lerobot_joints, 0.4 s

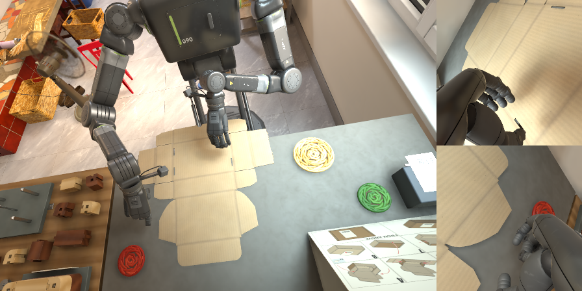R joints 47 39 -40 89 34 -88 28, 537 -311 50, -26 -16 -95, 97 -8 -25, 28, tips 16 17 107, 16 77 108, 6 43 74, -10 41 66, -21 39 60. L joints 33 12 -66 124 2 -105 43, 335 -15 49, 2 17 -99, -92 38 5, 41, tips 15 -18 124, 21 -74 125, 4 -75 125, -12 -75 121, -27 -77 109. Torso joints 271. Base. Camera 789 24 802, -49 -7 -87, 18 97 -17
{"right_j1.pos": 46.9, "right_j2.pos": 39.1, "right_j3.pos": -40.1, "right_j4.pos": 89.0, "right_j5.pos": 34.3, "right_j6.pos": -88.3, "right_j7.pos": 28.0, "right_grip.pos": 29, "right_thumb_x.pos": 16.1, "right_thumb_y.pos": 16.7, "right_thumb_z.pos": 107.1, "right_index_x.pos": 16.1, "right_index_y.pos": 76.6, "right_index_z.pos": 107.7, "right_middle_x.pos": 6.1, "right_middle_y.pos": 43.4, "right_middle_z.pos": 74.3, "right_ring_x.pos": -10.1, "right_ring_y.pos": 40.6, "right_ring_z.pos": 65.9, "right_little_x.pos": -21.3, "right_little_y.pos": 39.0, "right_little_z.pos": 60.0, "left_j1.pos": 33.1, "left_j2.pos": 12.0, "left_j3.pos": -66.0, "left_j4.pos": 123.6, "left_j5.pos": 2.2, "left_j6.pos": -105.2, "left_j7.pos": 43.2, "left_grip.pos": 43, "left_thumb_x.pos": 15.1, "left_thumb_y.pos": -17.9, "left_thumb_z.pos": 124.1, "left_index_x.pos": 20.9, "left_index_y.pos": -73.6, "left_index_z.pos": 125.4, "left_middle_x.pos": 4.2, "left_middle_y.pos": -74.7, "left_middle_z.pos": 125.2, "left_ring_x.pos": -12.4, "left_ring_y.pos": -75.4, "left_ring_z.pos": 121.5, "left_little_x.pos": -27.2, "left_little_y.pos": -76.7, "left_little_z.pos": 109.3, "t1.pos": 271.0, "forward.pos": 0.0, "left.pos": 0.0, "turn_left.pos": 0.0}

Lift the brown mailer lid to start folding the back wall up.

{"right_j1.pos": 60.2, "right_j2.pos": 23.2, "right_j3.pos": -47.1, "right_j4.pos": 58.8, "right_j5.pos": 27.0, "right_j6.pos": -82.0, "right_j7.pos": 19.0, "right_grip.pos": 30, "right_thumb_x.pos": 16.2, "right_thumb_y.pos": 16.5, "right_thumb_z.pos": 106.4, "right_index_x.pos": 15.8, "right_index_y.pos": 76.7, "right_index_z.pos": 108.2, "right_middle_x.pos": 5.9, "right_middle_y.pos": 43.5, "right_middle_z.pos": 74.7, "right_ring_x.pos": -10.1, "right_ring_y.pos": 40.8, "right_ring_z.pos": 65.9, "right_little_x.pos": -21.0, "right_little_y.pos": 38.9, "right_little_z.pos": 60.3, "left_j1.pos": 30.8, "left_j2.pos": 4.6, "left_j3.pos": -80.4, "left_j4.pos": 122.8, "left_j5.pos": -7.4, "left_j6.pos": -102.2, "left_j7.pos": 43.6, "left_grip.pos": 29, "left_thumb_x.pos": 15.2, "left_thumb_y.pos": -24.2, "left_thumb_z.pos": 124.2, "left_index_x.pos": 20.9, "left_index_y.pos": -65.6, "left_index_z.pos": 125.5, "left_middle_x.pos": 4.3, "left_middle_y.pos": -66.6, "left_middle_z.pos": 125.2, "left_ring_x.pos": -12.4, "left_ring_y.pos": -67.2, "left_ring_z.pos": 121.5, "left_little_x.pos": -27.2, "left_little_y.pos": -71.3, "left_little_z.pos": 109.3, "t1.pos": 271.0, "forward.pos": -0.2, "left.pos": 0.1, "turn_left.pos": 0.0}
